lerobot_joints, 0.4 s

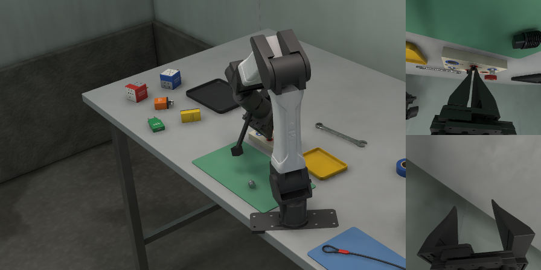R joints 0 29 71 84 89 3, 398 -296 114, -7 2 -100, 5 100 2, 75. L joints -19 1 129 25 55 -56, 391 343 36, 52 -43 -74, 69 72 6, 6. Camera -1198 371 964, 86 8 -50, 4 -100 -9
{"right_j1.pos": -0.2, "right_j2.pos": 28.6, "right_j3.pos": 71.0, "right_j4.pos": 84.2, "right_j5.pos": 88.9, "right_j6.pos": 2.6, "right_grip.pos": 100, "left_j1.pos": -19.2, "left_j2.pos": 0.7, "left_j3.pos": 128.9, "left_j4.pos": 25.4, "left_j5.pos": 55.0, "left_j6.pos": -56.2, "left_grip.pos": 8}

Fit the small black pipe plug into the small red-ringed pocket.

{"right_j1.pos": -0.2, "right_j2.pos": 28.6, "right_j3.pos": 71.0, "right_j4.pos": 84.2, "right_j5.pos": 88.9, "right_j6.pos": 2.6, "right_grip.pos": 100, "left_j1.pos": -19.2, "left_j2.pos": 0.7, "left_j3.pos": 128.9, "left_j4.pos": 25.3, "left_j5.pos": 55.0, "left_j6.pos": -56.2, "left_grip.pos": 28}
